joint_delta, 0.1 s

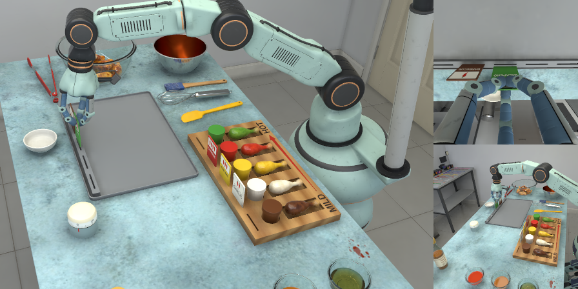R joints 13 45 42 4 77 -73, 656 -137 95, 13 1 -99, 50 86 7, 0, tips 0 -7 146, 6 3 146, -9 5 147. Torso joints 216. Base. Camera 822 978 871, -36 -71 -61, -91 41 7

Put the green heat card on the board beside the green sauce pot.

R497431567498508503501t500512493i485492490m517490489 B500500500
